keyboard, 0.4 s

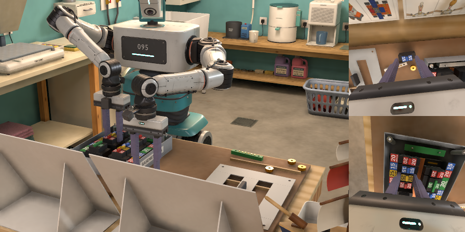R -226 675 1645, 0 100 0, 89 0 -46, 41. L -89 652 1344, 0 100 0, -92 0 40, 58. Base. Camera 749, 0 34 94, 100 1 0

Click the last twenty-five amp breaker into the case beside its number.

R> x10 L> a1 f20 q1
